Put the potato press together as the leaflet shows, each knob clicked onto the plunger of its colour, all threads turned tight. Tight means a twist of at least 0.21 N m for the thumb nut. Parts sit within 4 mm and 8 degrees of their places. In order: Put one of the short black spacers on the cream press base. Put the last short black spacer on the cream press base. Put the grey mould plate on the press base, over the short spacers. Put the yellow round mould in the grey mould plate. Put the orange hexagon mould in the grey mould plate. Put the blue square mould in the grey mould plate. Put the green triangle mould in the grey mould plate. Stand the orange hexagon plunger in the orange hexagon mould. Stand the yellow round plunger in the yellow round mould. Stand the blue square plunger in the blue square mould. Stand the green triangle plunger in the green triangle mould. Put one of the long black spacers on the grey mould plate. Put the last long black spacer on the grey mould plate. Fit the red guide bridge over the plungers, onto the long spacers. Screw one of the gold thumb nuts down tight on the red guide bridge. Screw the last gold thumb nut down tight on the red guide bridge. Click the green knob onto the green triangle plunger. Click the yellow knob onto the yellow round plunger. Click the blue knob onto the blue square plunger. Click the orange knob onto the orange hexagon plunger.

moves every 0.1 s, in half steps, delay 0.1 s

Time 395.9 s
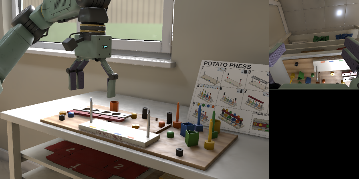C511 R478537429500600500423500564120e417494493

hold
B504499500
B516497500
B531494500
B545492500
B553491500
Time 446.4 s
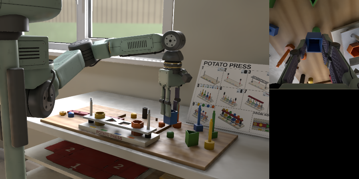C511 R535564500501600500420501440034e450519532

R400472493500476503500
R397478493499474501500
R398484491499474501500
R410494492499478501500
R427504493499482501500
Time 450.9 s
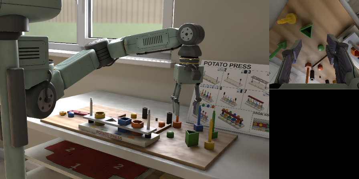C511 R551561481499600500401499490056e473519523

R529540493500514497500
R511534498
hold
R500504500500500500500
hold
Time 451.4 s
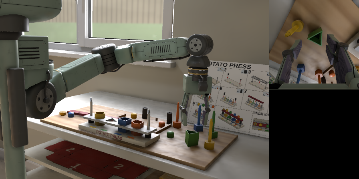C511 R555567480500600500400500496056e476522522

hold
R499512501
R497526500
R499536501
R499538501
R500532500
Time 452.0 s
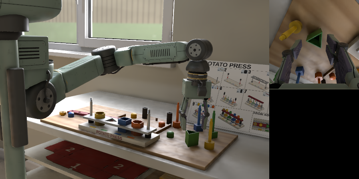C511 R554572480500600500400500496056e476525523

R500522500500500500478
R500512500
hold
hold
hold
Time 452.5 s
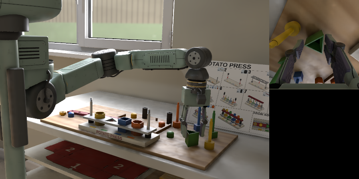C511 R554577480500600500400500496044e476527524

hold
hold
R500500500500500500493
R500496500
R497480500500498500500
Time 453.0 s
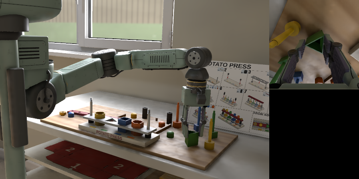C511 R554577480500600500400500496039e476527524

R493460501500496500504
R475444509500486500500
R455436519500472500500
R435436526500462500500
R422440530499456501500
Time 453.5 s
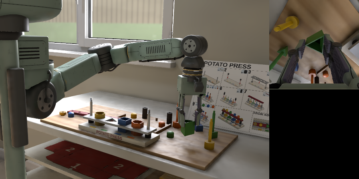C511 R547564483501600500402501481039e467519526

R420444531499452501500
R420446531499452501500
R420444531500452503500
R423448528500456503500
R435460523500462503500
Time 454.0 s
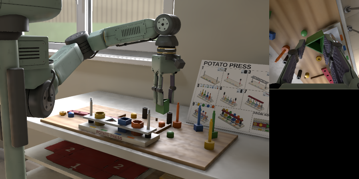C511 R528551490501600500416501445039e449511529

R446478521500468503500
R442500525500464500500
R430518527500458500500
R418528531499452501500
R415532533499450501500
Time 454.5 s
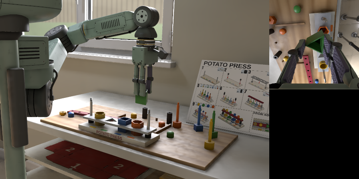C511 R510547497501600500441501419039e429508530

R412532533499448501500
R412532533500448500500
R426532528501456501500
R445532522500468503500e439520485
R468536512499482501500
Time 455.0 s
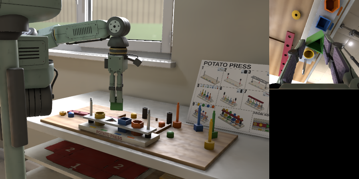C511 R488556505501600500484500401039e401512526

R488538505500492500500
R499524501
hold
R500500500
hold
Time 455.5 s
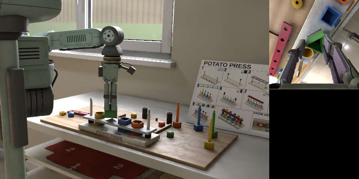C511 R483563507500600500493500400039e396516525

R500502500
R500510500
R500518500
R500520500
R500520500
R500526500
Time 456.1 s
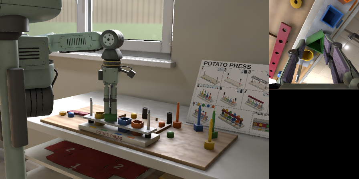C511 R483567507500600500493500400039e395517526

R500530500
R500526500
R500520500
R500512500
hold
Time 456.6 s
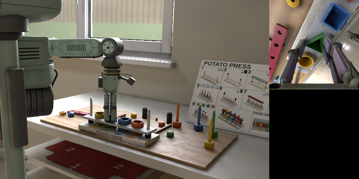C511 R483573507500600500493500400039e395520526

hold
R500500500
hold
hold
hold
R500500500500500500510
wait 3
R501492501
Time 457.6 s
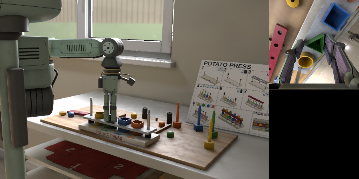C511 R483573507500600500493500400050e395520526

R503472500
R515458502
R540460512
R568466519500500500476
R591472526
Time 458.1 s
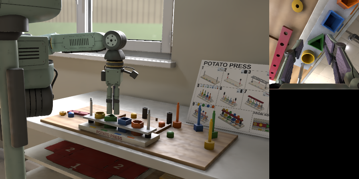C511 R487566508501600500493500400050e399516527

R602474530
R606476531
R605476530
R606474531
R605476530
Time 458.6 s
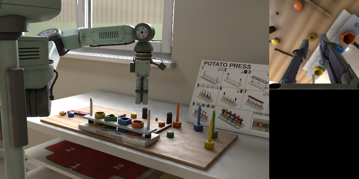C511 R514558516500600500493500400026e426510530

R603478531
R599478530501500499500
R586484525
R563496519
R535518512
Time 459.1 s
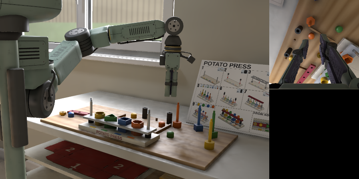C511 R541552524500600499493499400026e452509527

R517528507
R505518503
hold
R499500499
hold
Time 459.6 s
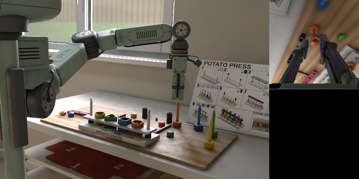C511 R546556525500600500493500400026e457511527

R499506501
R501522501
R501538501
R501550501
R499548501
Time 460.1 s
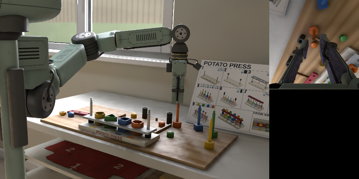C511 R546560525500600500493500400026e456513528

R500540500
R500526500
R500512500
hold
hold
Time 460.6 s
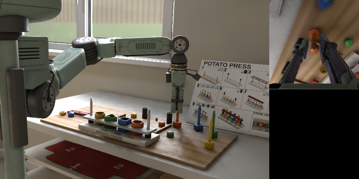C511 R546569525500600500493500400025e456517530

R500500500500500500481
hold
hold
hold
hold
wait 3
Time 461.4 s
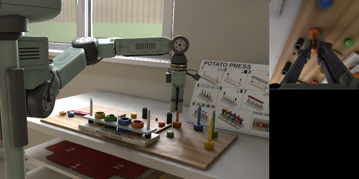C511 R546569525500600500493500400009e456517530

hold
R500500500500500500497
R500492500500500500497
R497474497500500500497
R489462491500500500497
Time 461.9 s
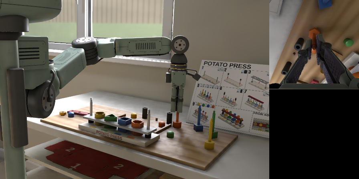C511 R546569525500600500493500400009e456517529

R473458476501498501497
R454460458501496501497
R439464444500494500497
R431466438497492500497
R429466435499492501497
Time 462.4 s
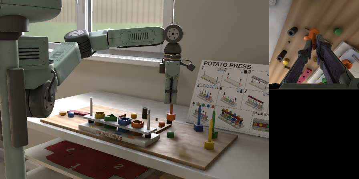C511 R537558517500600501496501400009e448510529

R430468434499494501497e454500506
R427466431499494501497e457510509
R426466435499492501497e456496502
R428468438499492501500
R438474443499494501500
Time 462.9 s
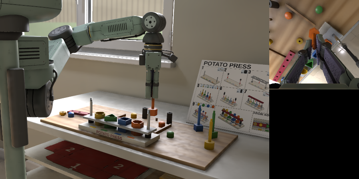C511 R517549500501600501502501400009e434507529

R453486456497496503500
R469502471497496503500
R485522486499498501500
R495528494
R499518499
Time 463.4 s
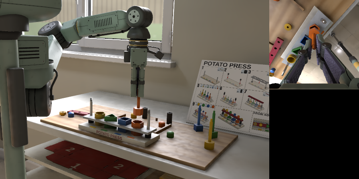C511 R506549489500600500506500400009e426505528

hold
hold
R501508501
R504518502
R503520500
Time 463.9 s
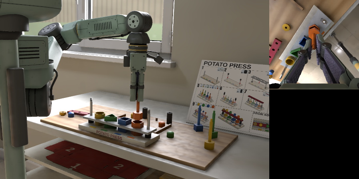C511 R506551489500600500506500400009e426506529

R500518500
R499524501
R500532500
R500536500
R500534500
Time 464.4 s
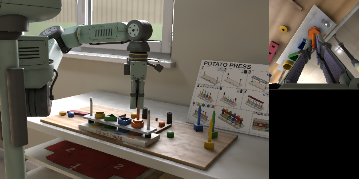C511 R506559489500600500506500400009e426508530

R500526500
R500518500
R500510500
hold
R500500500500500500497
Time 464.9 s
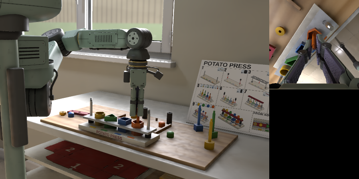C511 R506564489500600500506500400009e426511531

R500500500500500500497
hold
hold
hold
R500500500500500500511
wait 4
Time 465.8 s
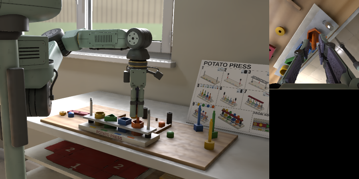C511 R506564489500600500506500400020e426511531

hold
R500488500
R500468500
R501452499
R503444497
R517452495
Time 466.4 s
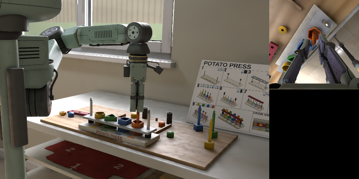C511 R506556489500600500506500400020e427507529

R540470491e547490496
R565490482500500500506e577502499
R588498475e595498490
R599500473e610510488
R601500472e613522485
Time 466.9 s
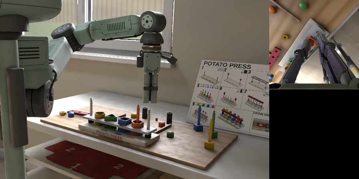C511 R522551485500600500506500400026e447506527

R604502472e608514476
R602504473
R604502472
R604502472
R595502474
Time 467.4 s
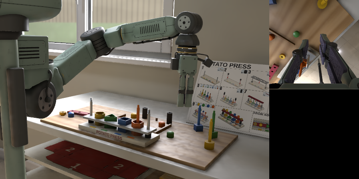C511 R547551478499600500506500400026e469508520

R576506480
R553516487
R529528493
R511528498
hold
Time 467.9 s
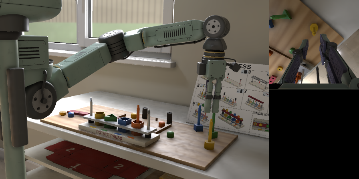C511 R565555473499600500506500400026e485511511

hold
hold
R501518501
R503536503
R501546501
